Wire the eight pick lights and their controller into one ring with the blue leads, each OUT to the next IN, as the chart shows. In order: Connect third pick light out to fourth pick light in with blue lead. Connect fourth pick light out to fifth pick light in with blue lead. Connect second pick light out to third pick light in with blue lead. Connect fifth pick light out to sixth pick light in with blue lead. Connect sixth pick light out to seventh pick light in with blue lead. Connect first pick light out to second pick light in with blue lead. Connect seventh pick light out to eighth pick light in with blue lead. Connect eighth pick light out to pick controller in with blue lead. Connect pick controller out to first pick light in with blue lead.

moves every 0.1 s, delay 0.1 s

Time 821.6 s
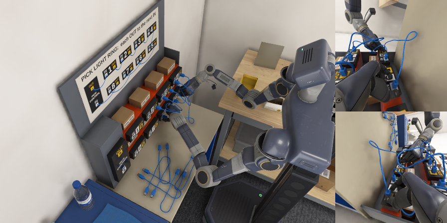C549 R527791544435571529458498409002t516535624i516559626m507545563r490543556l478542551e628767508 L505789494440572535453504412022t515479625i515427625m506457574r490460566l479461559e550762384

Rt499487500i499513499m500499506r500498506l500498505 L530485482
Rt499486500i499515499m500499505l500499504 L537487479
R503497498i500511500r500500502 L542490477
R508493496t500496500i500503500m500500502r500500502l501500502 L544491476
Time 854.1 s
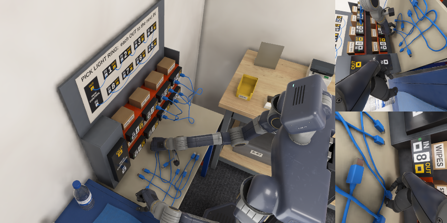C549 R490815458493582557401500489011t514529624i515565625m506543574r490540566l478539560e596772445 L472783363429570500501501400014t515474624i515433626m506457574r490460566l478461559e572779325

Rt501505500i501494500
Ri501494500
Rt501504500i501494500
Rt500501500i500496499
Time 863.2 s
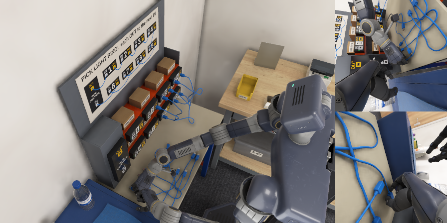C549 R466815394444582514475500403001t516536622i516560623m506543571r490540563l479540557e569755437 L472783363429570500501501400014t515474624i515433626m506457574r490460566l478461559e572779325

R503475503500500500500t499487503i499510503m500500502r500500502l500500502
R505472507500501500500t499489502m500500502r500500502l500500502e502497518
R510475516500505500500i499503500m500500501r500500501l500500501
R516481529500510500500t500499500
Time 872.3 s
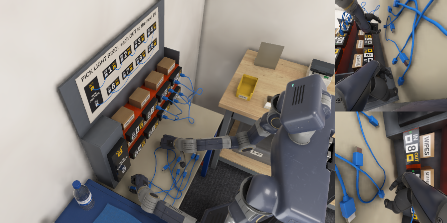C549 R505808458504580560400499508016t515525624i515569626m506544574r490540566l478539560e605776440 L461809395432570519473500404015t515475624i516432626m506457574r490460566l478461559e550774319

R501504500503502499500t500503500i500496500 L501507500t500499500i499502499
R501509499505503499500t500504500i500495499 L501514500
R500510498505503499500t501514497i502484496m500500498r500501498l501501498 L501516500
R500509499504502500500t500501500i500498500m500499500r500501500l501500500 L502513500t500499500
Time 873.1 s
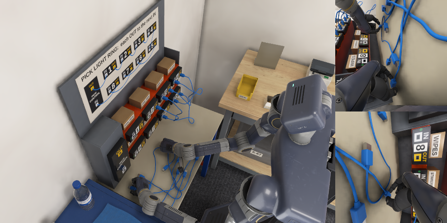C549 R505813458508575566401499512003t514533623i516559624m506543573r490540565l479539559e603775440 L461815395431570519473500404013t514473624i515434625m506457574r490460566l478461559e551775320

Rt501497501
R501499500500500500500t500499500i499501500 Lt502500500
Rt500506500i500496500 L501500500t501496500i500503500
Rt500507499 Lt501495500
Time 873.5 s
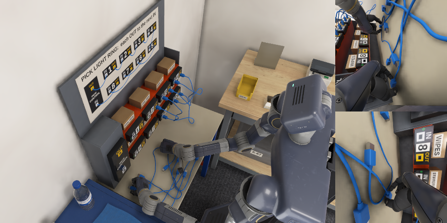C549 R505815458508575566401500512012t515528625i515565625m506544574r490540566l479539559e603775440 L461815395432570519473500404013t514473624i515434625m506457574r490460566l478461559e551775320

Rt500506500i501495500 Li500504500
Rt500505500i501495500 Lt501495500i500504500
Rt501506498i501493498 Lt501495500i501504500
Rt502519493i503481493m500500497r500500497l500500498 Li501505500
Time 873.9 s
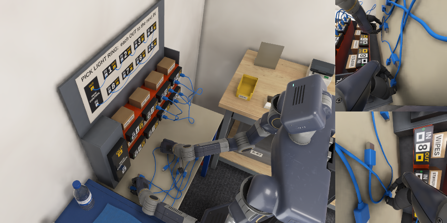C549 R505815457508575566401500512004t515533625i516562626m506544574r490540566l479539559e603775440 L461815395432570519473500404007t514469624i515436625m506457574r490460566l478461559e551775320

Rt504530485i506471485l501500497 Lt501495500i501505500
Rt504533484i506469484m500500497r500500497 Lt501495498i501506498
Rt504533484i507468483m500500497r500500497l501501497 Lt502482493i503519493m500500498r500500498l500500498
Rm500500497r500500497 Lt504470486i506530485m500500497r500500497l501500497
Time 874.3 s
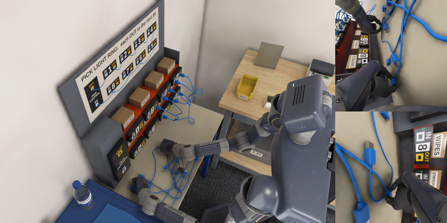C549 R505815458508575566401500512001t515535624i516560625m506544571r490540563l479539557e603775440 L461815396431570520473501404003t515466625i515438626m506457574r490460566l478461559e551775320

R501498500m500500497r500500497l500500498 L501499499t505467484i507532483m500500497
R503491499501498500500m500500497r500500497l500500498 L504491498499501499500i506533483m500500497r500500497l501499497
R505483499503495500500 L507481498t504471487i506529486m500500497r500500497
R507479498504494500500m500500497r500501497l500501498 L508473499500502500500t503479491i504522491m500500497l500500498e499499494
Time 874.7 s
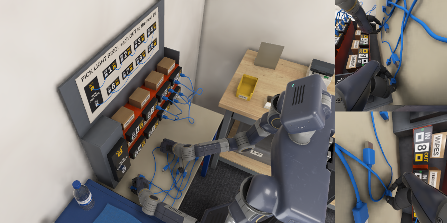C549 R505813457507575566401500511001t515535624i516560625m506544568r490540560l479540554e604776440 L462814395432571520472500404001t515464624i516440625m506456571r490460563l479461556e551775320

R508478498504493500500 L510469500500503500500t502486495i502515495m500500497r500500497l500500498
R508476498503492500500m500500497l500501498 L510464500500504500500m500500497l500500498
R509475498502490500500 L511461502499504500500m500500497r500499497l500499498
R510475498501489500500m500501498r500501499l500501499 L511458504499504500500t502484494i502517493m500500497l500499498
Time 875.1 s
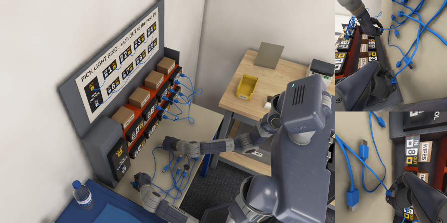C549 R508804457500571570400500500001t515535624i516560625m507544565r490541557l478541552e609777439 L465801395433571523468500405002t515464624i516439625m506456567r490460559l479460553e551774318

R510474498500488500500 L511457506500504500500t502485495i502516494m500500497r500499498
R511473498500488500500 L513458508500504500500m500499498r499499498l500499499
R511473497500488500500r499501499 L514460510500504500500m500499498
R511473497500488500500 L517463515500504500500i502515495r499499499
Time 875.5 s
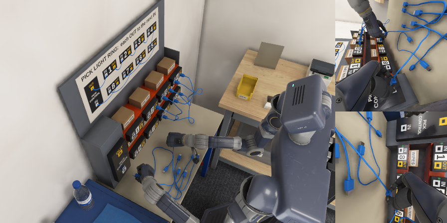C549 R511792456487571570402500483002t515535624i516560625m507545563r490542556l478542551e616779436 L470783398435571526463499407002t515465624i516439625m506456564r490458557l478459551e546772316

R511474498500489500500 L519468519500504500500r500499499e481490500
R509478499500490500500 L518476519500503500500e484491501
R507484499500492500500 L515484516501502500500
R504491499 L509492509
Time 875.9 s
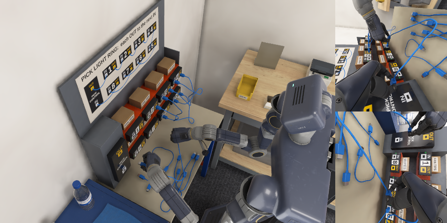C549 R515781454475571566406499466002t515535624i516560625m507545563r490543556l478542551e619779435 L477769405436571529458499409003t515465624i515439625m506455562r490457556l478459551e539768316

R502497500 L503497502500501500500
L501499500
hold
hold
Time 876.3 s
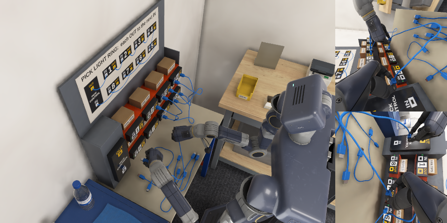C549 R516779454473571566407499463002t515535624i516560625m507545563r490543556l478542551e620779435 L479767407437571530456500410003t515465624i515439625m506455562r490457556l478459551e537767317

hold
hold
hold
hold
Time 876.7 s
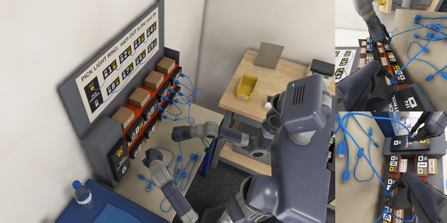C549 R516779454473571566407499463002t515535624i516560625m507545563r490543556l478542551e620779435 L479767407437571531456500410003t515465624i515439625m506455562r490457556l478459551e537767317

hold
hold
hold
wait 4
R508500505500496499500 L508500510
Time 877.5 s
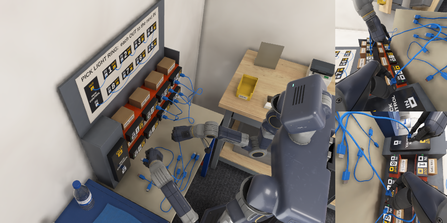C549 R516779454473571566407499463002t515535624i516560625m507545563r490543556l478542551e620779435 L479767407437571531456500410003t515465624i515439625m506455562r490457556l478459551e537767317

R516501510500491499500 L515500520
R524503516500486500500 L520500528500501501500
R529503520500483500500 L522501532
R531503522500482500500 L524502534500501500500
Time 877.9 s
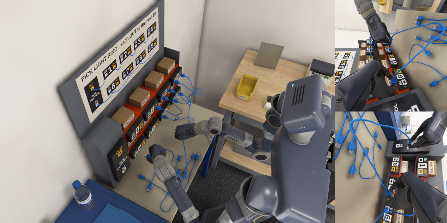C549 R521780458466571562412500452002t515535624i516560625m507545563r490543556l478542551e626780429 L484768415437571531456500410003t515465624i515439625m506455562r490457556l478459551e536768320

R529503522500481500500 L523502534501501500500
R526504521500481500500 L521505534501502500500
R523506521500482500500 L519508533
R520507522500486499500 L516511529
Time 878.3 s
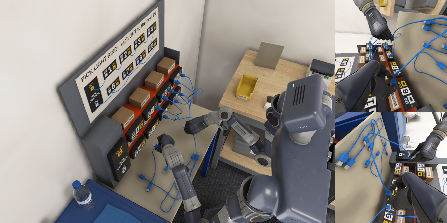C549 R533782467450571550429500430002t515535624i516560625m507545563r490543556l478542551e629780422 L494769430437571532454500411003t515465624i515439625m506455562r490457556l478459551e534767328

R517509523500489499500 L514513525t502483494i503517494
R515513528500489500500 L511515521t502485495i503516494
R512517534500490500500 L508518519
R504517536500491499500 L505520518
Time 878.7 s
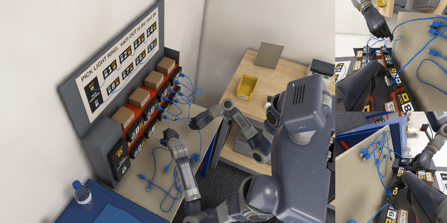C549 R540786477441571540444500417002t515535624i516560625m507545563r490543556l478542551e625780428 L500775442437571533454500411002t515465624i516439625m506455562r490457556l478459551e534767335

R494515534500492499500 L503522518i502515495
R483509527 L500522517t502483494i502517494
R474502520501499500500e491493531 L496520517
R471499515 L492515515t503480492i504520492
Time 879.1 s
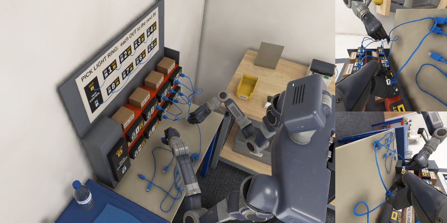C549 R538792492438571533453500412002t515535624i516560625m507545563r490543556l478542551e620778442 L501785450437571532454500411003t515465624i515439625m506455562r490457556l478459551e534767339

R471498515 L489511514t503476490i504523490
R471498515500500500500 L486507513t504473489i505526488
R473498516 L484504511t503481493i502520492l500499499
R478498515 L484503509t503486495i500515494
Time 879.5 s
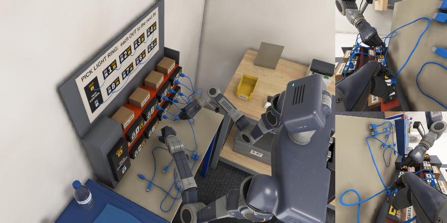C549 R525792499438571533454500411002t515535624i516560625m507545563r490543556l478542551e615774454 L496791457437571533454500411002t514464624i518439625m506455562r490457556l478459551e531764344

R484497514 L485502508r500499500
R488497514 L491500504
R491498513 Lt503485495
R495498507
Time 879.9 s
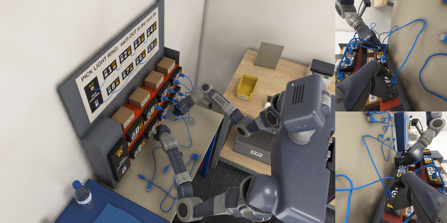C549 R516792507438571533453500411002t515535624i516560625m507545563r490543556l478542551e609769462 L489792461437571533454500411002t515465624i515439625m506455562r490457556l478458550e527761348

hold
hold
R501499499
L501499499
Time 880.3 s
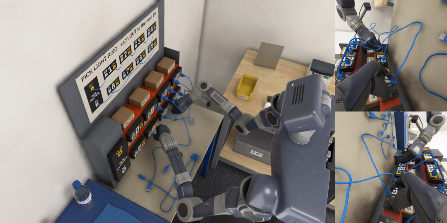C549 R515792509438571533453500412002t515535624i516560625m507545563r490543556l478542551e608768463 L489792461437571533454500411003t515465624i515439625m506455562r490457556l478458550e527761348

hold
hold
R501499498 L501499498
hold
R500499498
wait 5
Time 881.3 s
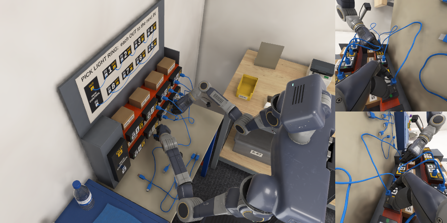C549 R515792509438571533453500412002t515535624i516560625m507545563r490543556l478542551e608768463 L490792461437571533454500411003t515465624i516439625m506455562r490457556l478458550e528761348

R500498499499501499500
R499498500497501499500
R499498500497501499500 Lt501485495l500501501
R499498500497501499500
R498498500499500498500
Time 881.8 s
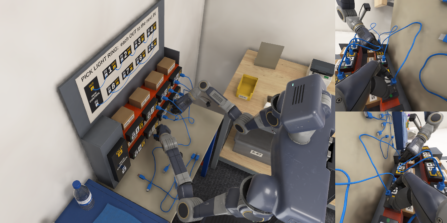C549 R514791509439573531452498412002t515535624i516560625m507545563r490543556l478542551e607767464 L490792461437571533454500411003t515465624i516439625m506455562r490457556l478458550e528761348

R496498501502498498500
R495499502504496498500
R495499503505494498500
R494498503505494498500
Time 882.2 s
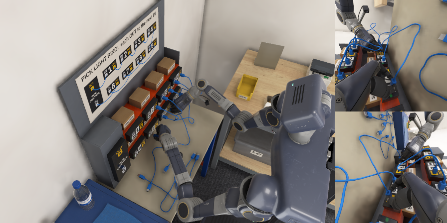C549 R513791510440574531454500411002t516535624i516560625m507545563r490543556l478542551e605765466 L490792461437571533454500411003t515465624i516439625m506455562r490457556l478458551e528761348

R493497504504496498500
R493498505502497499500
R493498506502499500500t502532485i507468483r500501500
R493498507
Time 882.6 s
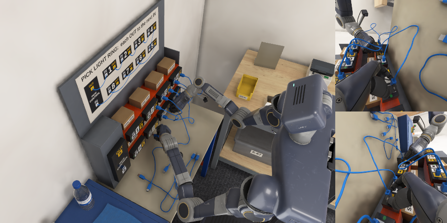C549 R511791511440574530461506408002t518536624i516560625m507545563r490543556l478542551e603762470 L490792461437571533454500411003t515465624i516439625m506455562r490457556l478458551e528761348

R492499508
R491498507
R493497505
R494498506
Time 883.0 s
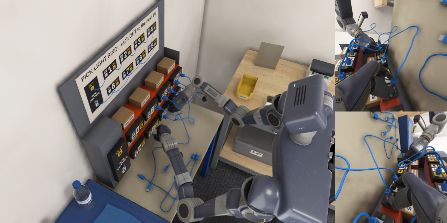C549 R510791512440574530462507408001t519537624i515561625m507545563r490543556l478542551e601760471 L490791460437571533454500411003t515465624i516439625m506455562r490457556l478459551e527761348

R495499507
R497499504499503502500
R500500500497505503500
R502500498496507503500
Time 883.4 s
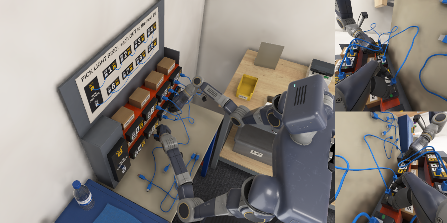C549 R510791512440575530461506408001t519537624i515561625m507545563r490543556l478542551e601761471 L490791460437571533454500411003t515465624i516439625m506455562r490457556l478459551e527761348

R503500496496507503500
R503500496497504502500t503531484
R502499497
hold
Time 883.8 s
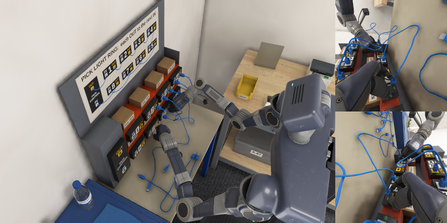C549 R511791511440574531454499411001t516536624i515561625m507545563r490543556l478542551e604764467 L489792461437571533454500411003t515465624i516439625m506455562r490457556l478458551e527761348

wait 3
R502499497t505532484i507468484 L501499498
hold
hold
Rt502517494i503483494 L499498498501502500500
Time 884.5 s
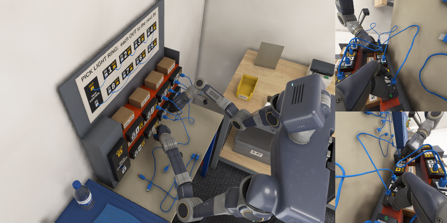C549 R511791511440574531453499412001t517536624i515561625m507545563r490543556l478542551e604764467 L490792461437571533454500411003t515465624i516439625m506455562r490457556l478459551e528761347

Rt499500500i500499500 L496498498502503499500
R502499497500500500500t500498500i500501500 L495498499500503500500
Rt500498500i500502500 L495499501498503501500e490490504
Rt501498499i500503499 L495499502496504502500
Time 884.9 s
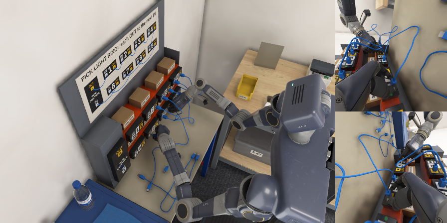C549 R511791511440574531453499412005t516534624i515562626m507545563r490543556l478542551e604764467 L488792461439571535451501413003t515465624i516439625m506455562r490457556l478459551e526760347

Rt500492500i499508500m500500502r500499502l500499501 L494499501495506503500
Rt500488500i500510500m500497504r500496504l500500503 L494498501496506503500
Rt499490500i500507500m500500505r500499505l500499503 L492498501497504502500t500481493i503518493
Rt499495500m500500506r500499503l501498506 L490498501498502501500t500478491i504521491
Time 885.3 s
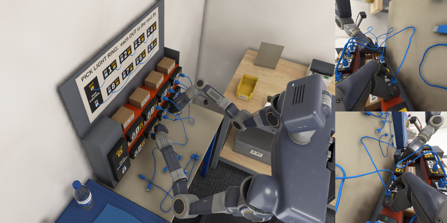C549 R511791511440574531453499412015t516527624i515569625m507544565r490542558l478541552e604764467 L486791462439571536444494417003t516465624i516440625m506455562r490457556l478459551e522755349

Rm500500506r500501505 L490498501499501501500t500474490i504524490
Rm500500505l500500503 L489498500t500472488i505527488
Rm500500504l500500502 L489499500t500469485i504530485
Rr500500502 L490499501t498469485i502533483
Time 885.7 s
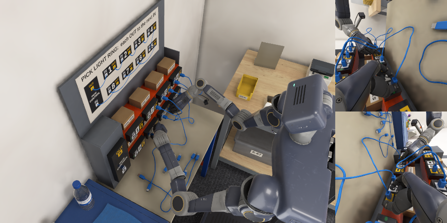C549 R511791511440574531453499412021t515521624i515572625m507544572r490541564l478540558e604764467 L485791462440571536442492419001t519464624i520439625m506455562r490457556l478459551e521753351

L489498502
Rr500499501 L489498501
Rr500499501l501499501 L491499498
L495499497503497500500
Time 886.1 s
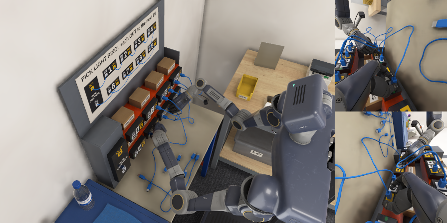C549 R511791511440574531453499412022t515521624i515573625m507544574r490541565l478540559e604764467 L484791463440572536442491419001t519463624i516439625m506455562r490457556l478458551e520753352

L499500498504495499500
L502500498505494498500
L505500497505494498500
L505500497504496499500
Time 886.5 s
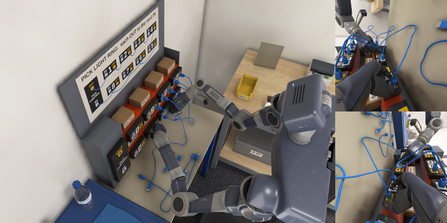C549 R511791511440574531453499412022t515521624i515573625m507544574r490540566l479539560e604764467 L484791463439571536446496416001t516463624i516439625m506455562r490457556l478459551e522755350

L504499498t500473487i505531485
Lt502470485i506534482
hold
hold
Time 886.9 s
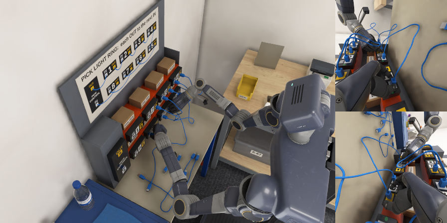C549 R511791511440574531453499412022t515521624i515573625m507544574r490540566l479539560e604765467 L484792462439570536449500414001t514463624i516439625m506455562r490457556l478459551e524757349

hold
hold
R501498498
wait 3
R507492495 L503498498500500500500t501484494i502518493
R515485491 Lt501500500i500501500
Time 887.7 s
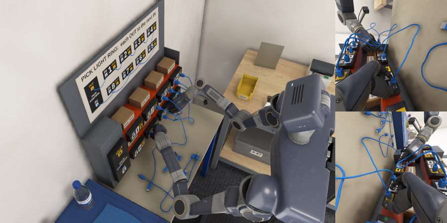C549 R511791511440574531453499412022t515521624i515573625m507544574r490540566l479539560e604765467 L484792462439570536449500414001t514463624i516439625m506455562r490457556l478459551e524757349

R523483487 Lt500501500i500499500
R530485484 Lt500502500i500497500
R537488480 Lt500503500i500497500
R541490477 L503498498t500510500i500492500m500500502r500501502l500500501
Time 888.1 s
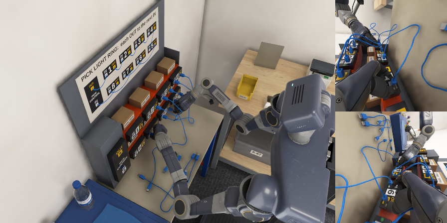C549 R520785506440574531453499412022t515521624i515573625m507544574r490540566l479539560e610769463 L485791462439570536449500414005t514466624i516437625m506455562r490457556l478459551e524757349

R543490476 L508492495t501509500i500494500m500501507r500502506l500500503
R544491476 L515486490i500497500m500501506r500501504l501501503
R544491476 L524485482500503500500m500500506r500503504l501502505e503507483
R541491476 L531486476500506500500m500500502r500502504l501501503
